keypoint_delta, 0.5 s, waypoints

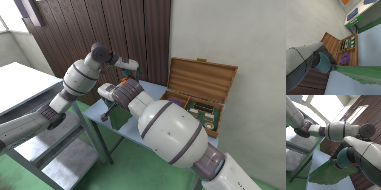R -190 417 484, -17 91 38, -63 -40 67, 0, tips 18 52 153, 30 62 155, 7 65 154. L -72 413 682, 17 95 26, -98 19 -3, 0, tips 21 -50 154, 31 -63 155, 4 -58 153. Base. Camera 1554, -5 61 79, 100 8 0

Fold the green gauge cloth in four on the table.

R500499500499501500499501500t507535483i498477489m500489495 L500500501500500500500500500t505464483i497526488m503509495 B500500500
